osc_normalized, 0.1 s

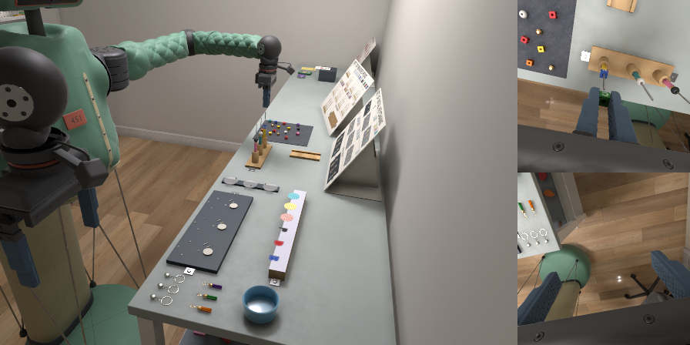R 508 -538 1191, 0 0 -100, 0 -100 0, 110. L 563 518 1057, 0 0 -100, -1 -100 0, 12. Base. Camera 834 -859 1526, -18 86 -48, 97 23 4

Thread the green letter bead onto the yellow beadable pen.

[0.000, 0.000, 0.000, 0.000, 0.000, 0.000, -1.00, -0.001, 0.001, -0.011, 0.000, 0.001, -0.014, 0.83, 0.000, 0.000, 0.000]
